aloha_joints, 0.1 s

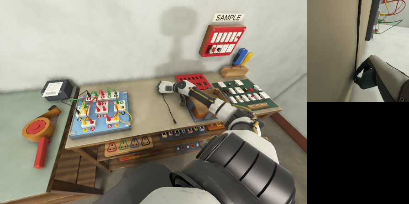R joints -1 60 92 102 -25 -114, 533 -494 10, 80 -31 -52, 39 92 5, 0, tips 15 38 123, 16 55 125, 6 44 68, -10 41 61, -22 40 55. Torso joints 284. Base. Head -38 46. Camera 93 -54 578, 48 -42 -77, -61 -79 5
[-0.020, 1.047, 1.605, 1.782, -0.428, -1.997, 0.00, 0.015, 0.038, 0.123, 0.016, 0.055, 0.125, 0.006, 0.044, 0.068, -0.010, 0.041, 0.061, -0.022, 0.040, 0.055, 0.284, 0.000, 0.000, 0.000, -0.662, 0.806]

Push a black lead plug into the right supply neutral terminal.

[-0.011, 1.041, 1.602, 1.753, -0.445, -1.971, 0.00, 0.015, 0.042, 0.122, 0.017, 0.052, 0.124, 0.006, 0.044, 0.068, -0.010, 0.041, 0.060, -0.021, 0.040, 0.055, 0.284, 0.000, 0.000, 0.000, -0.662, 0.806]
